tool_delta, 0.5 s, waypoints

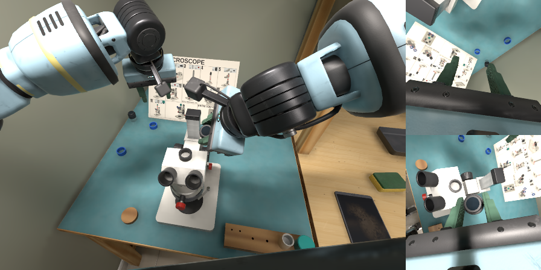R 7 301 290, -40 77 49, 17 -46 87, 34. L -129 306 436, -9 93 35, -97 0 -25, 54. Base. Head -6 47. Camera 646, 0 73 68, 100 0 0

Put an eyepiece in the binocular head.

R547449493504507460491 L499500497500500500500 B500500500
